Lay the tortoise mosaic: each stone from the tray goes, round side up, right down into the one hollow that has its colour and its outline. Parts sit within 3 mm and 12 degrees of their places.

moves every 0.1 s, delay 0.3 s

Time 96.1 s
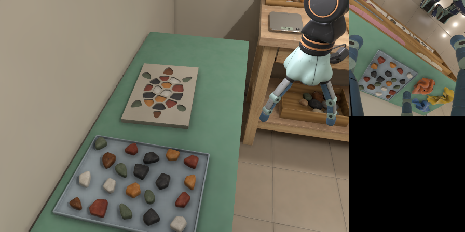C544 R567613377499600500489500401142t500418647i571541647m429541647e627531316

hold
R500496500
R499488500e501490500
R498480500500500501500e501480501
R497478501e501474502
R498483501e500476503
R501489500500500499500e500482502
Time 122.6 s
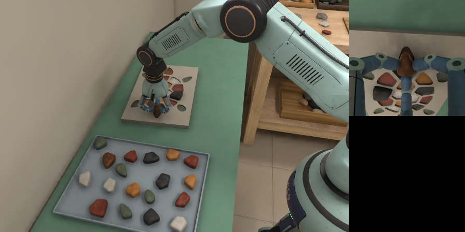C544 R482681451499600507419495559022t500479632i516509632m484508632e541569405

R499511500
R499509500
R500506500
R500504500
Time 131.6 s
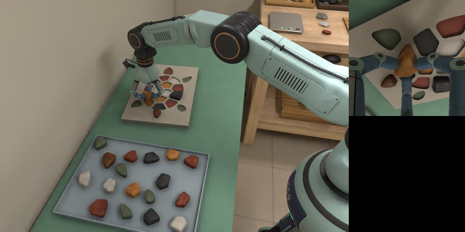C544 R474679467499600501588500548028t500477633i519511632m482510633e539589415

R501511500
R500507500
R500504500
R500502500
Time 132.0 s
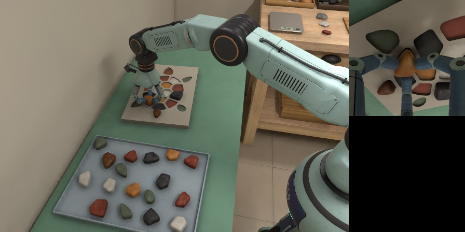C544 R474684467499600501588500548028t500477633i519511632m482510633e538591415

hold
hold
Rt500503498i497498498m503499498
R500502500t500500501i500499500m500499500
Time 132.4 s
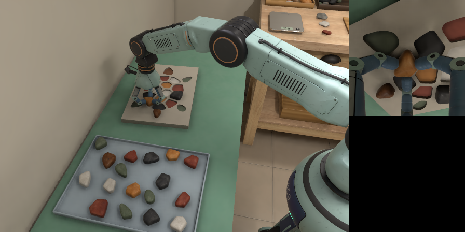C544 R474686468499600501588500548028t500477632i519511633m482510632e538592416

R500501500t500498500i502501500m498501500
R500500500t500495500i504502500m496502500
R500498500t500490500i509505500m490506500
R500494499
R499486497t500495500i505503500m494504500
R498479493t500499500
R495477479
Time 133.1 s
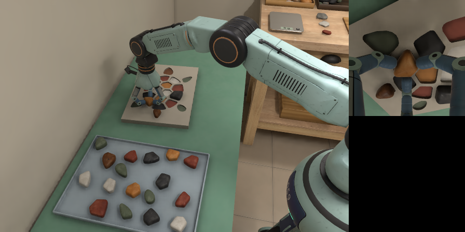C544 R474686468499600501588500548037t500473633i523513632m478513632e538592415

R491481462
R487485446
R484489436500499499500
R483492432
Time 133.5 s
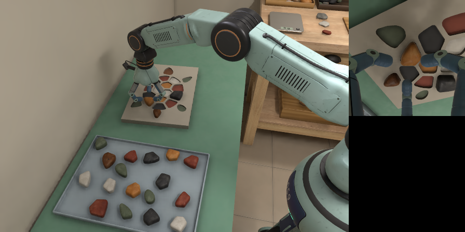C544 R473678463499600501588500548048t500468633i528516633m472516632e538585412

R483496433499499500500
R483498432
R484499432
R484500433500499500500
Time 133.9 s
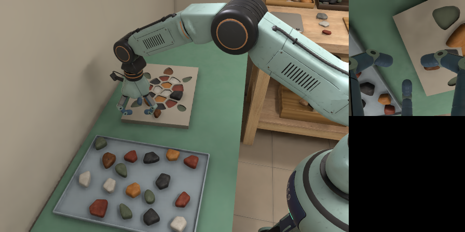C544 R466673437500600502587499549048t500468633i528516633m472516632e535572398

R483500432
R482500431499499500500
R483501432
R483504432
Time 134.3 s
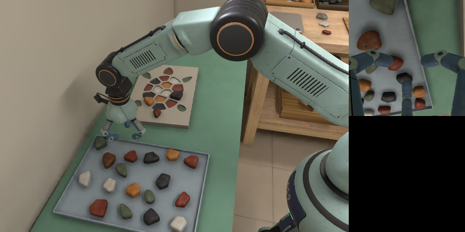C544 R459672412499600501587500549048t500468633i528516633m472516632e532567384

R483506434499499500500
R485510440
R487514449
R492513467
